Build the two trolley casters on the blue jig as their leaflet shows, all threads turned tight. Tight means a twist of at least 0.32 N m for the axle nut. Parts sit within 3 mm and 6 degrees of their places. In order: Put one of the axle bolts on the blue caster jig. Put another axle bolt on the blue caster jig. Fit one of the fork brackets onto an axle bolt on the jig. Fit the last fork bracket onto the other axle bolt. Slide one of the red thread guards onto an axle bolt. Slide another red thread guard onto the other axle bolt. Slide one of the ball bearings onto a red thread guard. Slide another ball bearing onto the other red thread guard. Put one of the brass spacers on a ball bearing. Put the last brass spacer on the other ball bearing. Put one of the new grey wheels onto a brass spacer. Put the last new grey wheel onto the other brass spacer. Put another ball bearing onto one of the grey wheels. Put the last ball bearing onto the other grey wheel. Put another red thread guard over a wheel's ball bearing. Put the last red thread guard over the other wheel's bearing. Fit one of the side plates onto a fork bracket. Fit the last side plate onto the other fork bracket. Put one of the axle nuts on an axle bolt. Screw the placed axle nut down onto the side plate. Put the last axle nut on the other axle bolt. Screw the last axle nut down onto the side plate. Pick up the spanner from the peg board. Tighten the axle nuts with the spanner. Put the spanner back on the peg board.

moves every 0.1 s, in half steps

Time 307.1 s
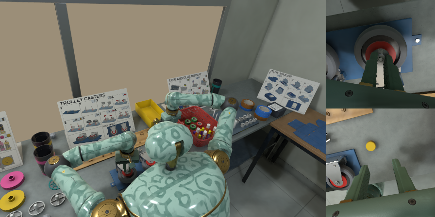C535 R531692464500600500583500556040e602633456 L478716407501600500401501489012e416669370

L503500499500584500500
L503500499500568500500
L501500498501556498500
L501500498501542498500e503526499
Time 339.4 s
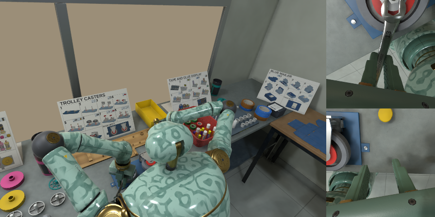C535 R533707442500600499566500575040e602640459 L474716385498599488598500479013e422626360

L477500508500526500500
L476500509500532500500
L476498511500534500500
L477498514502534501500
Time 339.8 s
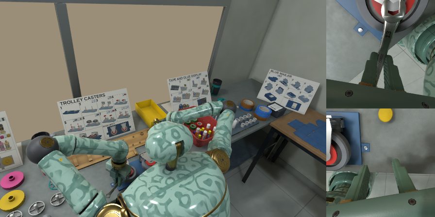C535 R533707442500600499566500575040e602640459 L469716387495599488590499456013e418629358

L481500518501530503500
L492500514501518503500
L501500507
L505498504
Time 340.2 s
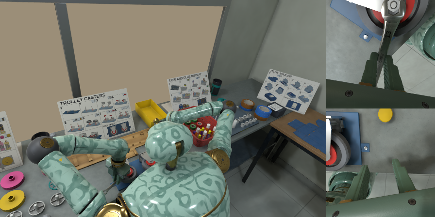C535 R533707442500600499566500575040e602640459 L468716390493599490584500446013e417631358

hold
L502498501
hold
hold
L494498504500512500500
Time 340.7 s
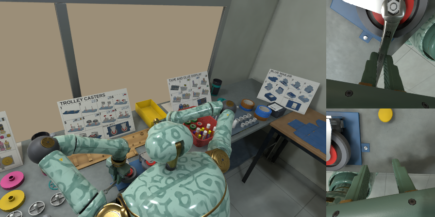C535 R533707442500600499566500575040e602640459 L468716390493599490583500445013e417631359

L488498508500524500500
L485500511501530498500
L486500512500530500500
L486498512500528500500
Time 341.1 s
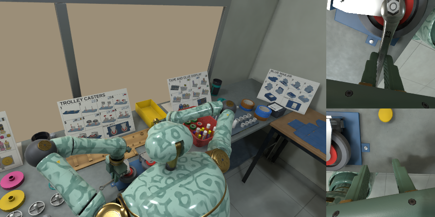C535 R533707442500600499566500575040e602640459 L465716393492599491570499429013e415634358

L487498514502530501500
L487498514502530501500
L489498515501528503500
L493498510501518503500
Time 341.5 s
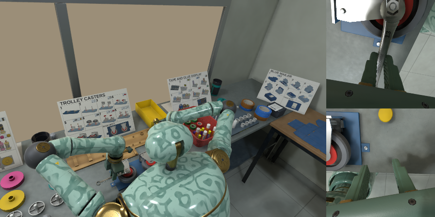C535 R533707442500600499566500575040e602640459 L462716396490599493555499416013e414637358

L498498504502508501500
hold
L500498500
hold
hold
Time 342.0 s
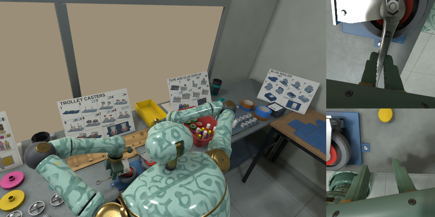C535 R533707442500600499566500575040e602640459 L462716396490599493553500415013e414637358

L497498507500512500500
L492498514500526500500
L490498518502532501500
L492498518502530501500
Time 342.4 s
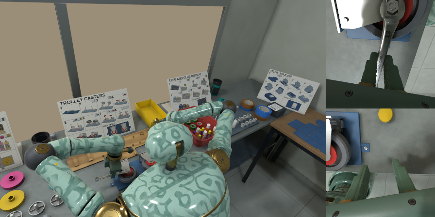C535 R533707442500600499566500575040e602640459 L460716399489599495539499408013e413639358

L495498511502518501500
L498498504502508501500
hold
hold
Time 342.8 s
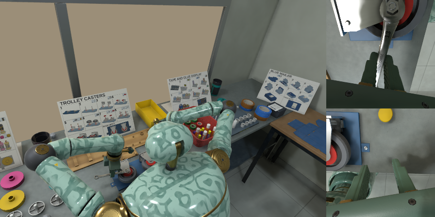C535 R533707442500600499566500575040e602640459 L460716400488599495534500406013e413640358

hold
L506498492502486501500
L510498482502472501500
L514498478500466500500
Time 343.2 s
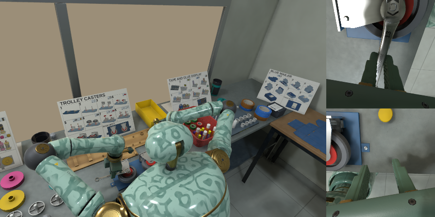C535 R533707442500600499566500575040e602640459 L461716398489599495546501411013e413638358

L514498478498464499500
L516498478498466499500
L515498480498468499500
L510494487498480499500
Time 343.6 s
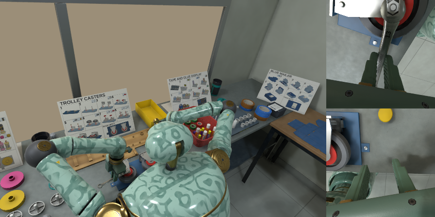C535 R533707442500600499566500575040e602640459 L464716394491599492567500425013e415635358

L502488494
L499482497
L500480500
L504480515502502501500
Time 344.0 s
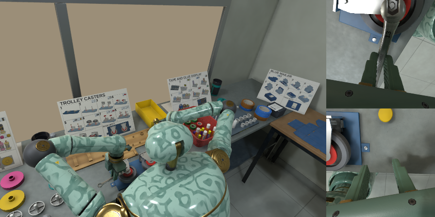C535 R533707442500600499566500575040e602640459 L464712394491599491567500426013e415633356

L507482534502504501500
L512490564501506498500
L517498588502508496500
L520500602503510497500
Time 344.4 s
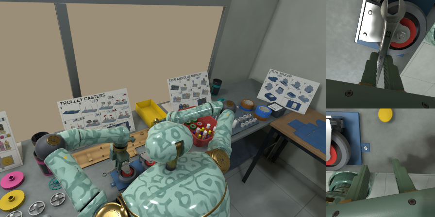C535 R533707442500600499566500575040e602640459 L467711409492599492564499423013e420633364

L520500606505510498500
L520498606505510498500
L520500606503510497500
L521500604504510495500
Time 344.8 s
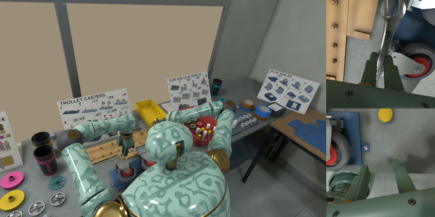C535 R533707442500600500566500575040e602640459 L471711432494600494557498418013e430639378

L519504597505508498500
L513524566504506500500
L508544536504504500500
L503552514
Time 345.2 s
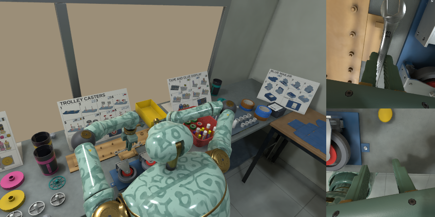C535 R533707442500600499566500575040e602640459 L474717445495600496554500416013e438647387

L500550504
L500540500
L501530498
L499526497
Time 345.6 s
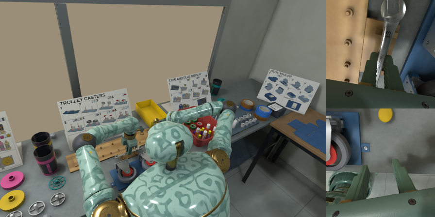C535 R533707442500600499566500575040e602640459 L474726445494600497554500416013e437653388

L501522498
L501512498
hold
hold
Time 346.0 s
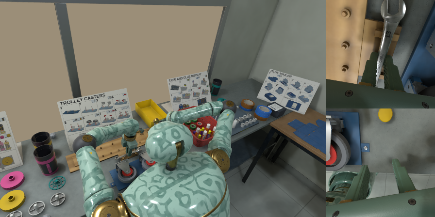C535 R534707442500600499566500575040e602640459 L474728445494600497554500416013e437655389

R502478501 L501500498501500498513
R504454502 L501498498
R507432503 L500480500500500500500
R510420502 L500456500500500500514
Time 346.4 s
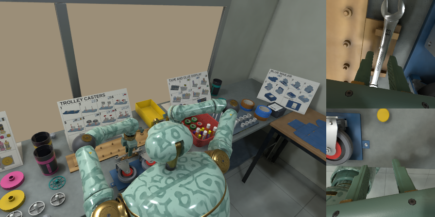C535 R535696443500600499566501575040e605637457 L474725445495600497554500416039e437654388

R508428501 L495430496
R506450502 L489412491
R504474502 L478404486
R502492501500500500500 L469404480
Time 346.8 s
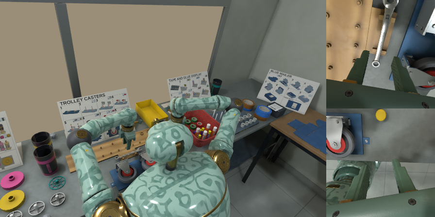C535 R536687443500600499566501575040e607632454 L470706443495600497554500416040e435644384

R501498498 L466408477
L466414477
L474432480
L484454487
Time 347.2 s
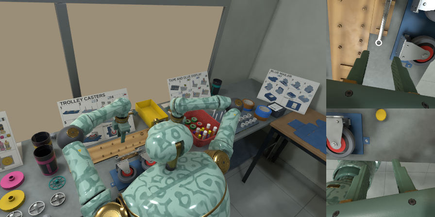C535 R536687443500600499566501575040e607632454 L464690438495600497554500416040e431634377

R500500500 L492476494
hold
hold
hold
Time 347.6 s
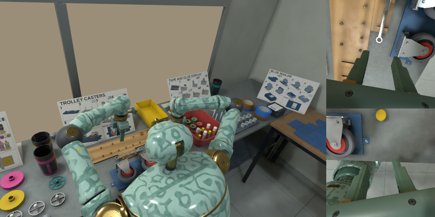C535 R535687443500600499566501575040e607632454 L463688438495600497554500416040e431632376

hold
hold
hold
hold
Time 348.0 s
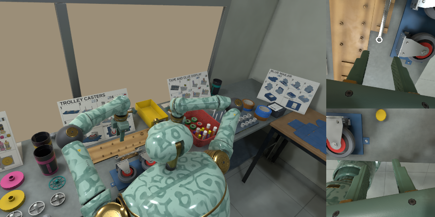C535 R535687443500600499566501575040e607632454 L463688438495600497554500416040e431632376

hold
hold
hold
hold
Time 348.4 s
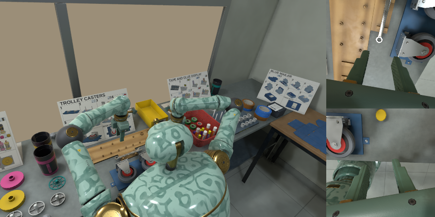C535 R535687443500600499566501575040e607632454 L463688438495600497554500416040e431632376

done
